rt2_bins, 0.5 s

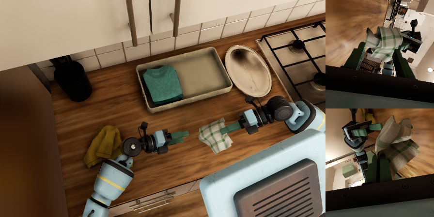R 490 -37 1056, 0 91 -41, -1 -41 -91, 3. L 528 109 1009, -1 -97 -25, 1 -25 97, 56. Base. Camera 253 279 1944, 40 -13 -91, -29 -96 1

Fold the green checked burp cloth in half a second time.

0 128 128 128 128 128 128 245 137 94 118 114 128 129 132 128 128 128
